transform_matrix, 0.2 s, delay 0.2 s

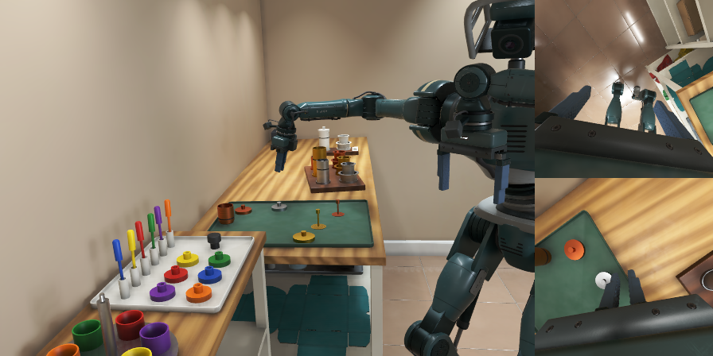R 295 -694 134, 13 -20 -97, -86 -52 -1, 16. L 391 143 252, 0 0 -100, 0 -100 0, 110. Base. Camera 1172 691 536, -49 -83 -26, -85 53 -7
right matrix: 0.502 -0.855 0.129 0.295 -0.831 -0.518 -0.201 -0.694 0.239 -0.006 -0.971 0.134; gripper: 0.016
left matrix: 1.000 0.000 0.000 0.391 0.000 -1.000 0.000 0.143 0.000 0.000 -1.000 0.252; gripper: 0.110
base: 0.000 0.000 0.000

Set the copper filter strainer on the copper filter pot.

right matrix: 0.547 -0.820 0.169 0.397 -0.789 -0.572 -0.226 -0.674 0.281 -0.010 -0.960 0.123
left matrix: 1.000 0.001 0.000 0.391 0.001 -1.000 -0.001 0.143 0.000 0.001 -1.000 0.252
